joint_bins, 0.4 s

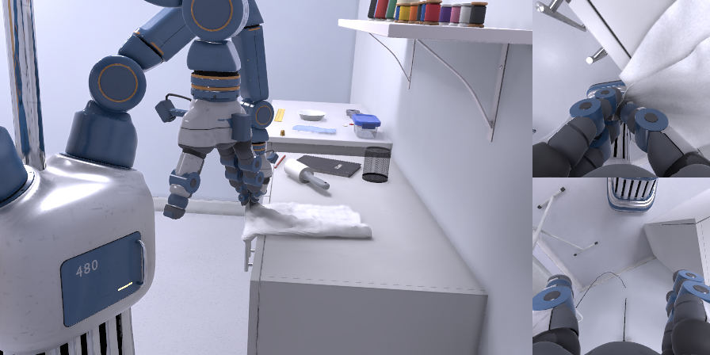R joints -16 32 1 92 -22 63 -61, 490 -80 1120, 0 0 -100, 0 100 0, 115, tips 0 -72 116, 15 70 117, -15 70 117. L joints 49 26 -20 127 3 10 105, 169 486 885, 0 0 -100, 99 -10 0, 0, tips 0 5 116, 17 -8 119, -17 -9 120. Torso joints 247. Camera 891 -589 1336, -51 81 -29, 84 55 5

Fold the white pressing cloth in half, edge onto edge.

128 128 128 128 128 128 128 255 128 128 128 128 128 128 128 128 128 133 129 131 128 129 126 125 61 128 141 128 128 118 126 128 118 127 128
